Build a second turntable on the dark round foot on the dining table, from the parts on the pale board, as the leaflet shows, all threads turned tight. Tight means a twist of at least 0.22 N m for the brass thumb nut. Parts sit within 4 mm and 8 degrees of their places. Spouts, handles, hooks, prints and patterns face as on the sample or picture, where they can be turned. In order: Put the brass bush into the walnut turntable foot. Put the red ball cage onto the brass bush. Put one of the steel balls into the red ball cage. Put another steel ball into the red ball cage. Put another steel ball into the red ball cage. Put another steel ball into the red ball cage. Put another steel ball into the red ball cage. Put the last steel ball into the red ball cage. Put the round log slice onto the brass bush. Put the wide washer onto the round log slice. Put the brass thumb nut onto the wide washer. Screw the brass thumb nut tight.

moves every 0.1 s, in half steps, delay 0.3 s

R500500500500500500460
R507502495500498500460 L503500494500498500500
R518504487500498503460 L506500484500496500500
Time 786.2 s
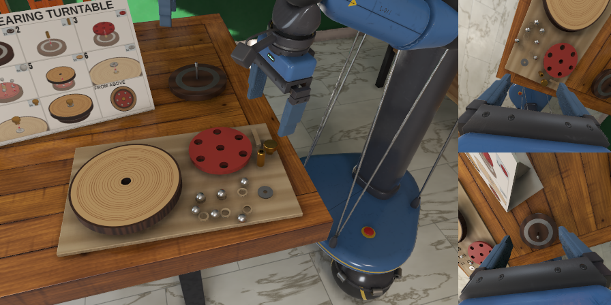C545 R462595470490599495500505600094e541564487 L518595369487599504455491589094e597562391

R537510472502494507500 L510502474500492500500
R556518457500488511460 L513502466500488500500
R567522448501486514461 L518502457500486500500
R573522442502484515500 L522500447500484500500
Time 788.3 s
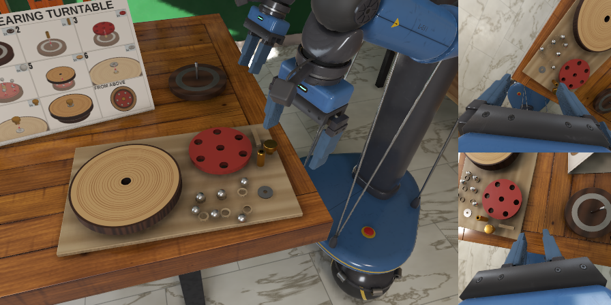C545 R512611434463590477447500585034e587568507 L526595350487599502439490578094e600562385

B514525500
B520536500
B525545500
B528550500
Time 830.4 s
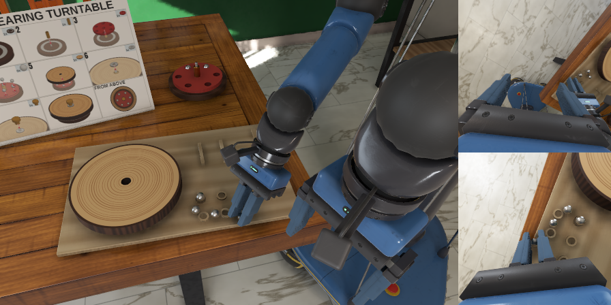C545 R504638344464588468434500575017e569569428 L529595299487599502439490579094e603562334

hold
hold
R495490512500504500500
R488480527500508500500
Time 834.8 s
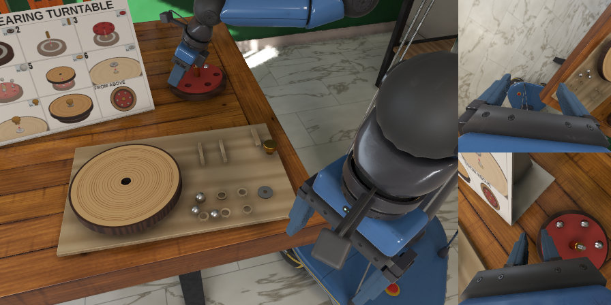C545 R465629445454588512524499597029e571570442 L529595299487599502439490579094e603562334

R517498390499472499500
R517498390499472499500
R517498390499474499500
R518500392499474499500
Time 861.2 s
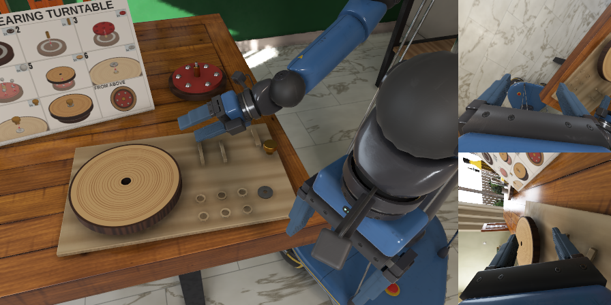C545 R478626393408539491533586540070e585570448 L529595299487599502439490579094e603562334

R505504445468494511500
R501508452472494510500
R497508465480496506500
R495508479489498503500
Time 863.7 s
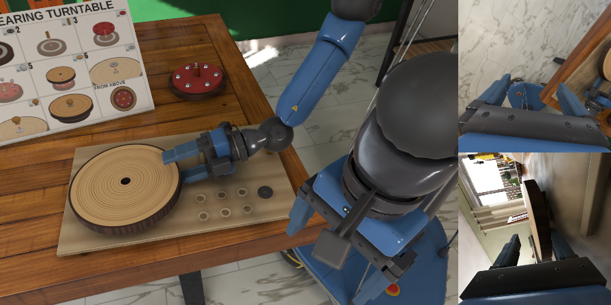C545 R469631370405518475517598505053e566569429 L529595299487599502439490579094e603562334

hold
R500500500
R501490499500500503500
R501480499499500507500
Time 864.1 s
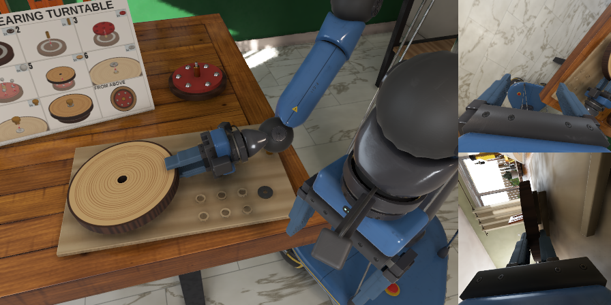C545 R469630370405517475516599504023e566569429 L529595299487599502439490579094e603562334

R501470499498498511500
R500456497496498519500
R500458497494500519500
R503470497496502513500
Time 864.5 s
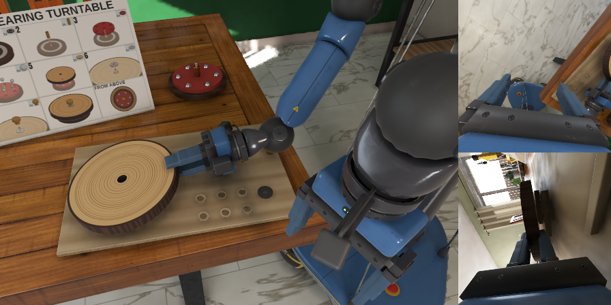C545 R469629369404515475514599504022e567569430 L529595299487599502439490579094e603562334

R501482499498502509500
hold
R501496501499500507500
R501494501
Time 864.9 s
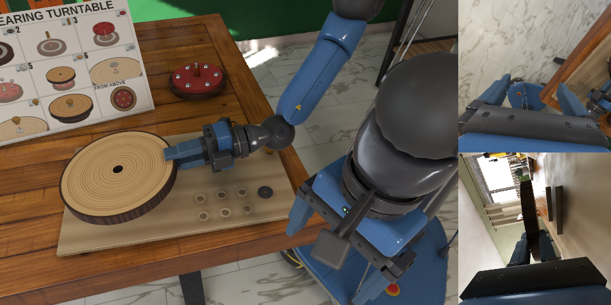C545 R469622369404507474506600502022e568569431 L529595299487599502439490579094e603562334

hold
hold
R501494501497500506500
R506490505
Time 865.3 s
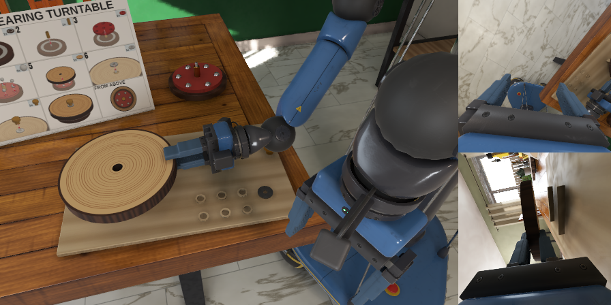C545 R469622369403505474504600502022e567569430 L529595299487599502439490579094e603562334

R513480515499504504500
R524476536499508504500
R535474559499514507500
R543478580499520507500
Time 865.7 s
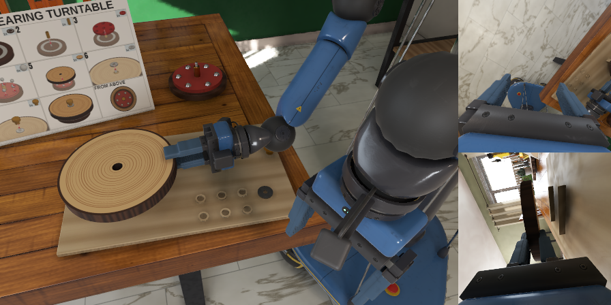C545 R469622369403504474504600501022e568569431 L529595299487599502439490579094e603562334

R546482594499522507500
R548486601497524506500
R548486601499524504500
R549486600500524506500
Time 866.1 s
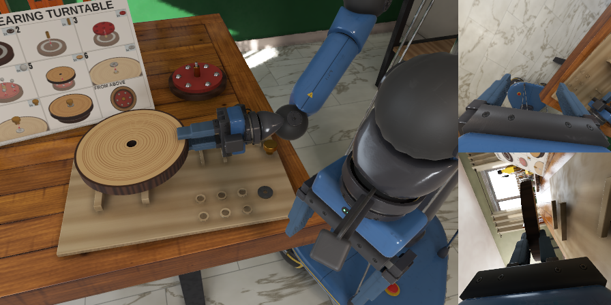C545 R476618381401504485504600501022e577570440 L529595299487599502439490579094e603562334

R549486600500526506500
R551486601500526506500
R551486601500524506500
R547488603500526506500
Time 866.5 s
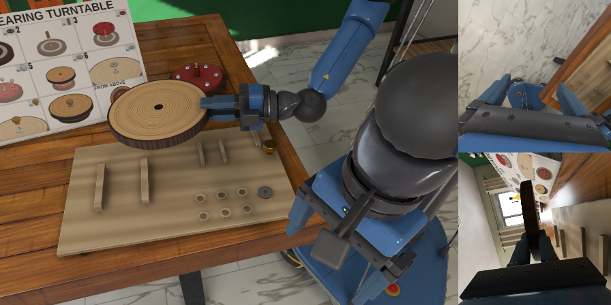C545 R486616404400504504504600500022e587569453 L529595299487599502439490579094e603562334

R538492606500528506500
R526496608500528506500
R508502606502528504500
R494510592502526504500
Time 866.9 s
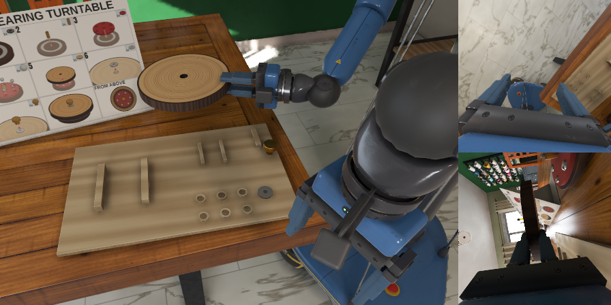C545 R497614427403503525503600499022e595566464 L529595299487599502439490579094e603562334

R483518571502520504500
R482520546503514506500
R487518526502508504500
R493510513502504504500
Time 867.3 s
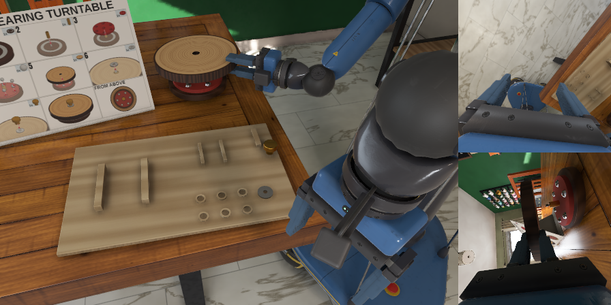C545 R499616452412503547502600497022e604565458 L529595299487599502439490579094e603562334

R497502506
hold
hold
R501494499503500503500
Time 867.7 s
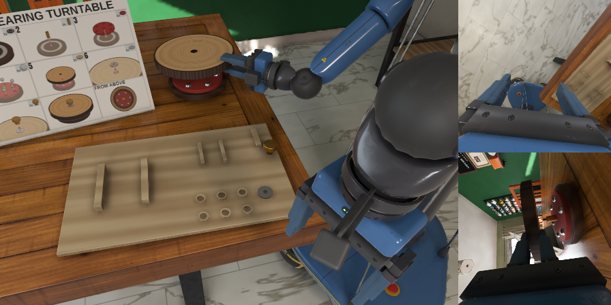C545 R497619457414503551502600497022e602566454 L529595299487599502439490579094e603562334

hold
R501496499504500504500
hold
R500494500
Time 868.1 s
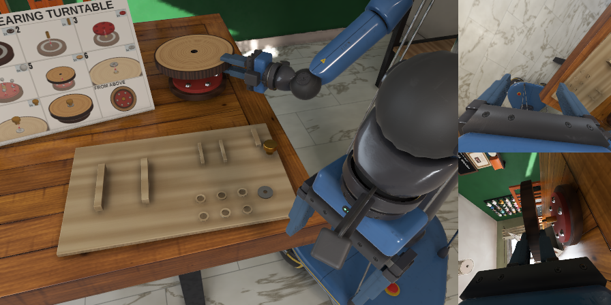C545 R497620457414503551502600498022e602566454 L529595299487599502439490579094e603562334

R501500499
R503512497
R503520497
R503522497
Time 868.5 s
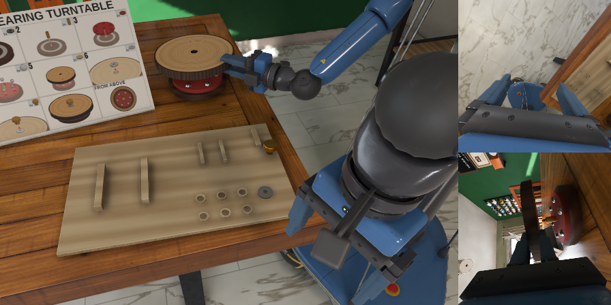C545 R497620457414503551502600498022e602566454 L529595299487599502439490579094e603562334

R503518497
R501512499
R503506500
R501502499
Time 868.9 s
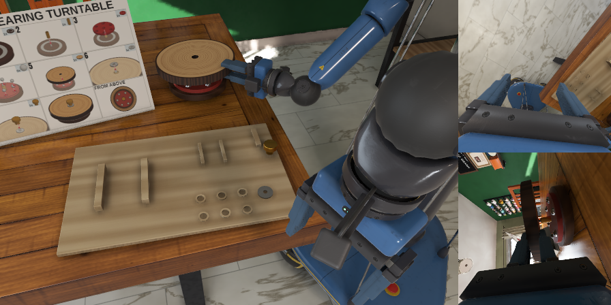C545 R497625457414503551502600498022e599567453 L529595299487599502439490579094e603562334

hold
hold
hold
R501502499
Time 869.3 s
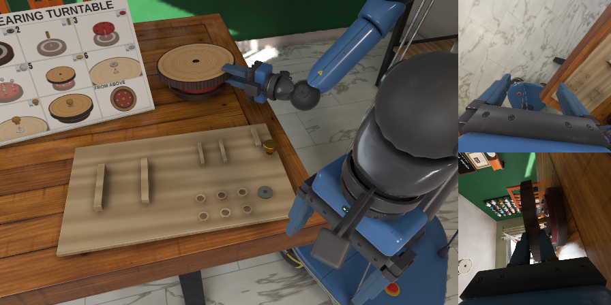C545 R497627457415503552502600498022e597568452 L529595299487599502439490579094e603562334

R501510499
R501512499
R501512499501498499515
hold
hold
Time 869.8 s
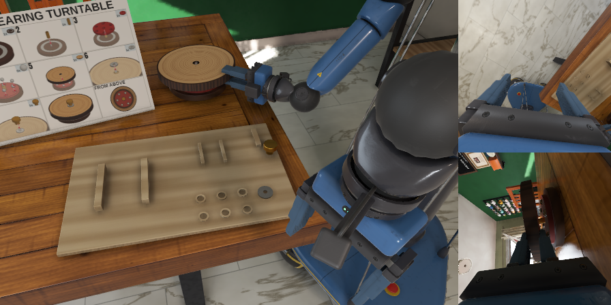C545 R497629457415502552502600498022e595568451 L529595299487599502439490579094e603562334

hold
hold
hold
R508500497
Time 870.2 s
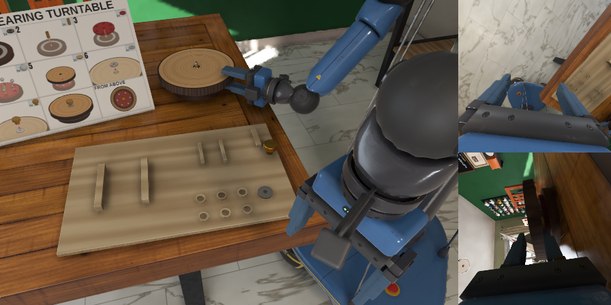C545 R497630456414503551503600499037e595568451 L529595299487599502439490579094e603562334

R517500491
R526500486
R529500483
R522500488
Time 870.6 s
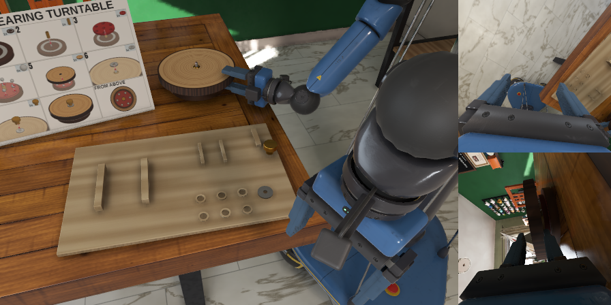C545 R498630456414503551503600499037e595568451 L529595299487599502439490579094e603562334

R512500492
R507500495
hold
hold
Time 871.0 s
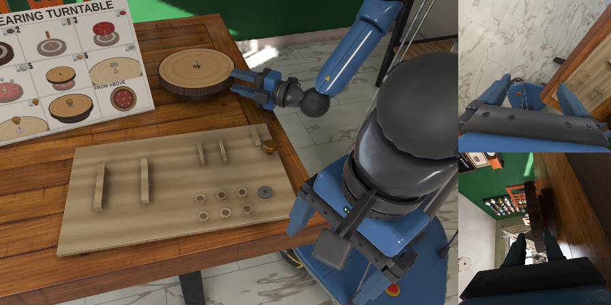C545 R503631453414503551503600499037e595568455 L529595299487599502439490579094e603562334

R504490490501498496506
R505484477504492490500
R506484464509486481500
R505486453512482475500
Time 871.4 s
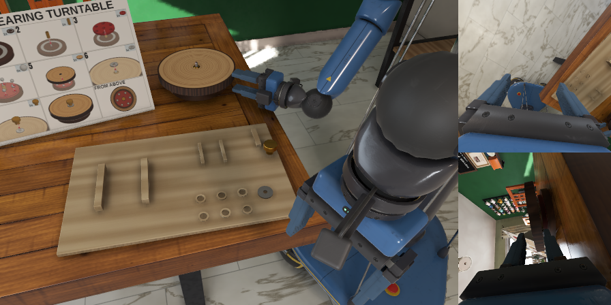C545 R504630452414503551503600499037e595568457 L529595299487599502439490579094e603562334

R504494449512478473500
R501500449513478471500
R501500449514478473500
R502500450516476477500
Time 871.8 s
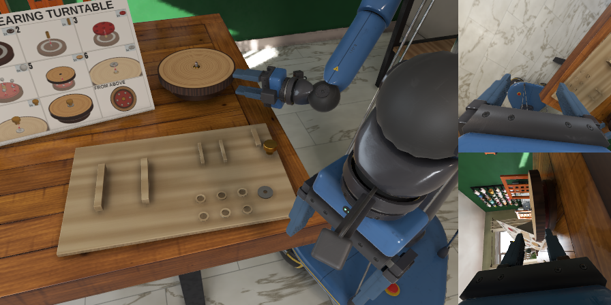C545 R505627445411512543516599506043e597566463 L529595299487599502439490579094e603562334

R502500450516474477500
R502502450516474477500
R504500452518474478500
R505500450519474479500
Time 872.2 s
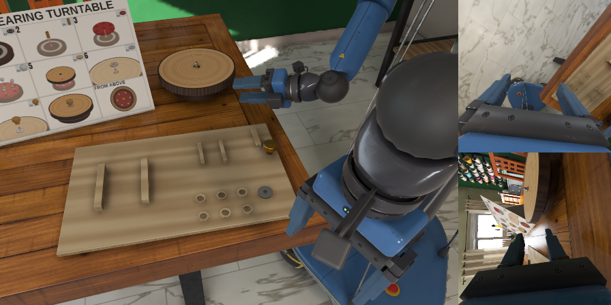C545 R506627433408527530533592521043e597564469 L529595299487599502439490579094e603562334

R505500450518474481500
R505500450518472481500
R505500453519470482500
R505500453519470485500
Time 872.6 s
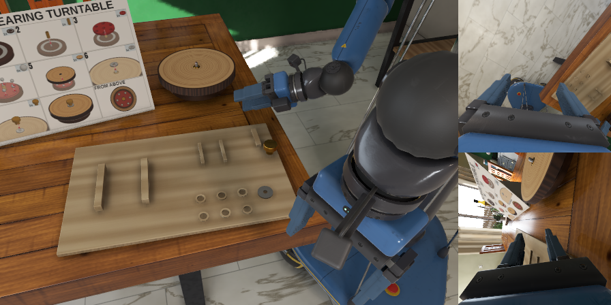C545 R507628422410540516543581541043e596564471 L529595299487599502439490579094e603562334

R508500453519472485500
R508500453519470485500
R505500453518470487500
R507502454518470487500
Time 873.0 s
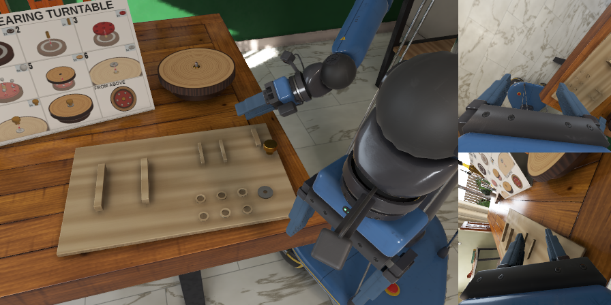C545 R508628411414550503541568561043e596564472 L529595299487599502439490579094e603562334

R507502454519468488500
R508500456519468488500
R508500456519470488500
R507502457518470489500
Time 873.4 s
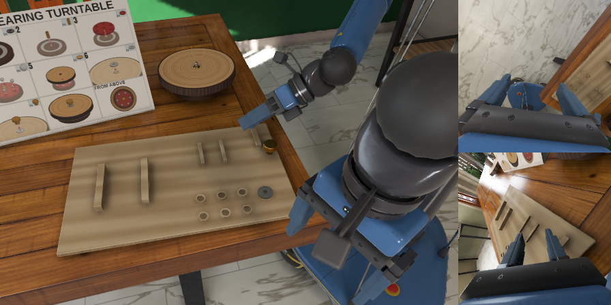C545 R509628401420560492532554578043e595564470 L529595299487599502439490579094e603562334

R508502459518468489500
R508502459519466491500
R507502460518468492500
R507502460517468491500
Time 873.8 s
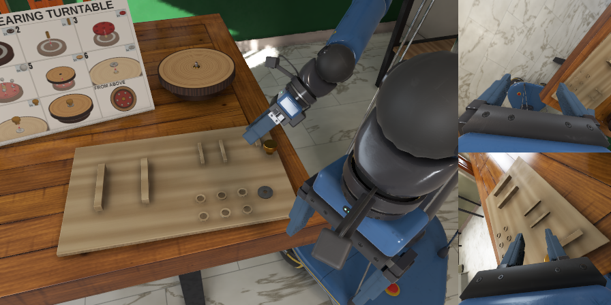C545 R511629391429568483516539591043e593566466 L529595299487599502439490579094e603562334

R508502461518468489500
R508500461518468492500
R508502461518466492500
R507502463517466491500
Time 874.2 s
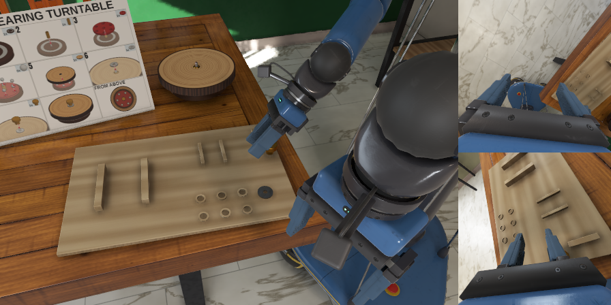C545 R513629382439576476494525597043e590567462 L529595299487599502439490579094e603562334

R507500466517466491500
R509500467517466491500
R507502469517468491500
R504504469517468494500
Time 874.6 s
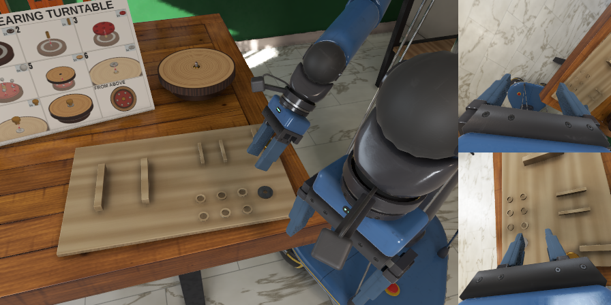C545 R515629372452584473468512594043e585569453 L529595299487599502439490579094e603562334

R506508470515468492500
R506514473515470492500
R505514480511478494500
R504512487506488497500
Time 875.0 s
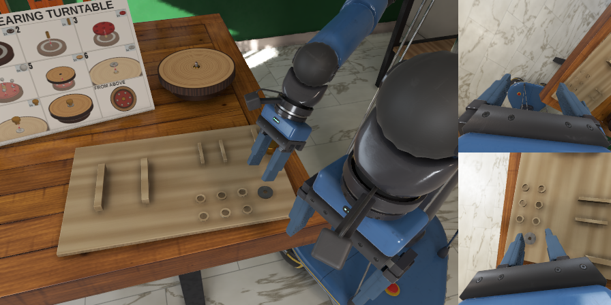C545 R516630366463589474448504586043e582570448 L529595299487599502439490579094e603562334

R501506496501494499500
hold
hold
hold
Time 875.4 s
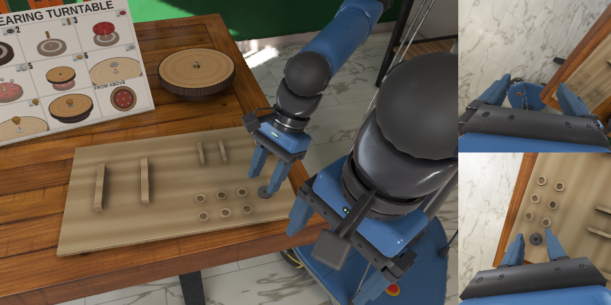C545 R517633361471593476435500576043e578570442 L529595299487599502439490579094e603562334

hold
R500510500
R500522500
R500526500
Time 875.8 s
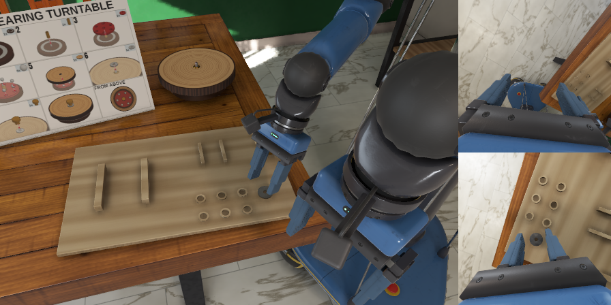C545 R517633361472593475434500575043e578570442 L529595299487599502439490579094e603562334

R500526500
R500520500
R500514500
R500508500
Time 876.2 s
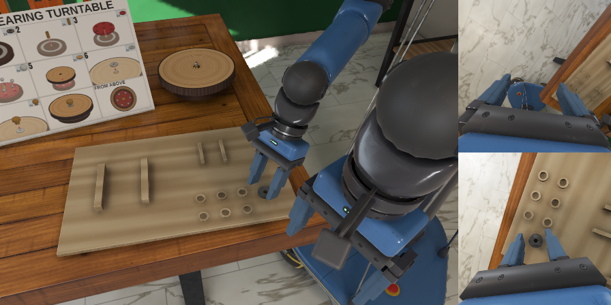C545 R517638361472593475434500575043e577570441 L529595299487599502439490579094e603562334

hold
R500500500500500500484
hold
hold
hold
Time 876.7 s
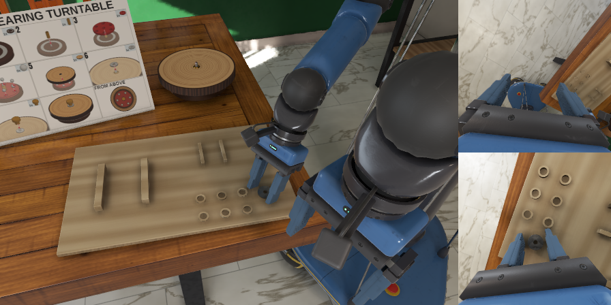C545 R517641361472593475434500575043e577570441 L529595299487599502439490579094e603562334

hold
hold
R500498500500500500495
R500486500
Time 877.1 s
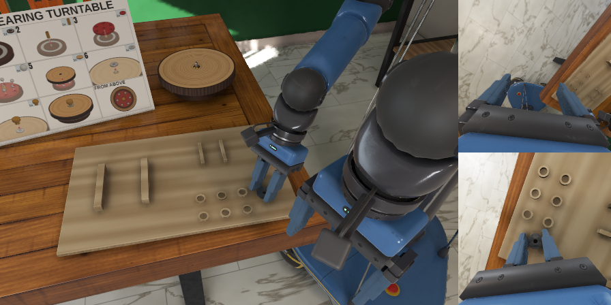C545 R517641361472593475434500575031e577570441 L529595299487599502439490579094e603562334

R500474500
R501472501
R501476501
R500486500
hold
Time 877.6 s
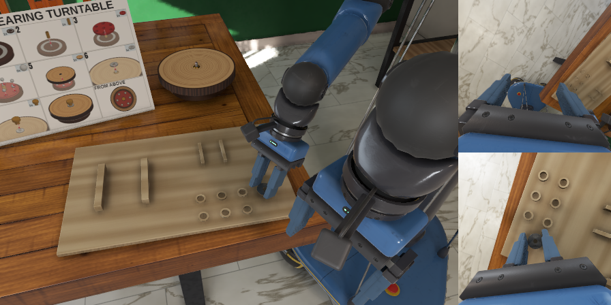C545 R517637361472593475434500575030e577570441 L529595299487599502439490579094e603562334

hold
R496488510500504500500
R490478523500508500500
R481474545501514501500
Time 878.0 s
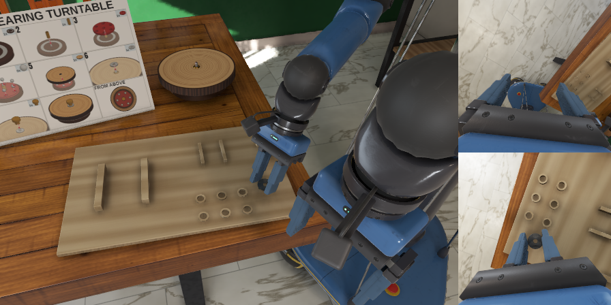C545 R517635361472593475434500575030e578570442 L529595299487599502439490579094e603562334

R470474568501522501500
R464482586500528500500
R458488595500530500500
R459490598501532501500
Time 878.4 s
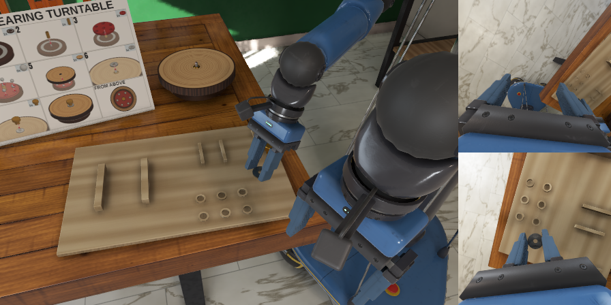C545 R513630369470593478441500580030e579570444 L529595299487599502439490579094e603562334

R457490599501532501500
R457490599501532501500
R459490601503534500500
R462490601501534501500
